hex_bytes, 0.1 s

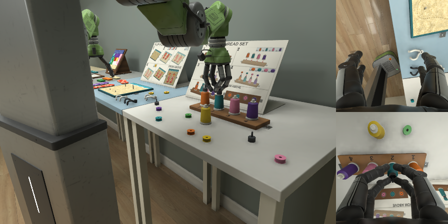R 176 191 830, 0 100 0, -60 0 80, 5, tips 19 -11 146, 18 10 146, -18 11 146, -18 -10 146. L -359 161 1094, 0 100 0, 92 0 40, 126, tips 18 74 147, 18 -74 147, -18 -74 147, -18 74 147. Base. Camera 297, -2 32 95, 100 5 0

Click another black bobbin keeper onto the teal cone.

811834793800800800DE88007F3801800800800800800800800800800800800800800800800000800800800800800800800800800800800800800800800
